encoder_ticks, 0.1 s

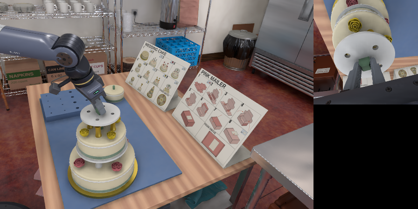R joints 29 29 66 15 70 -46, 577 -197 1067, 34 8 -94, -24 97 -1, 22. Torso joints 450. Base. Camera 410 -829 1502, 44 72 -53, 88 -47 9
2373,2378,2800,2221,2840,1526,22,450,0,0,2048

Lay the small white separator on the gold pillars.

2373,2379,2805,2222,2835,1523,0,450,0,0,2048
